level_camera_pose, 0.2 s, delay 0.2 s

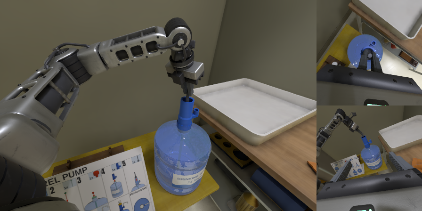R 338 113 20, -35 33 87, 93 10 34, 110. L 112 204 426, 31 89 32, 72 0 -69, 12. Base. Head 34 32. Camera 1267, 0 53 85, 100 0 0
R585528255465533587593510534110 L528551357531589532572500431012 B500500500 E500500

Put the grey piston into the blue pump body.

L528555357531590532572500431009 E499500
